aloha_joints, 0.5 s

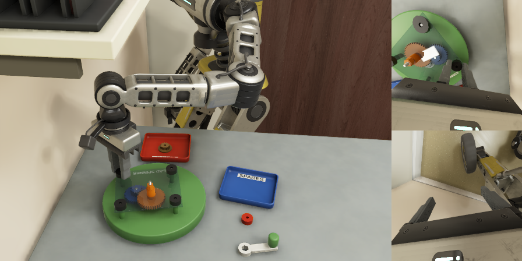R joints -42 9 -1 83 9 -41 0, 42 -272 459, 0 0 -100, 0 100 0, 110. L joints 73 61 -66 77 -100 97 -146, 487 425 917, 0 0 -100, 35 -94 0, 24. Torso joints 377. Base. Camera 660 1137 1532, -37 -73 -58, -89 45 0
[1.282, 1.069, -1.156, 1.352, -1.744, 1.696, -2.545, 0.22, -0.731, 0.162, -0.024, 1.445, 0.162, -0.712, 0.004, 1.00, 0.377, 0.000, 0.000, 0.000]

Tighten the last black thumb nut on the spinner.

[1.282, 1.069, -1.155, 1.352, -1.745, 1.697, -2.540, 0.36, -0.731, 0.162, -0.024, 1.445, 0.162, -0.712, 0.004, 1.00, 0.377, 0.000, 0.000, 0.000]
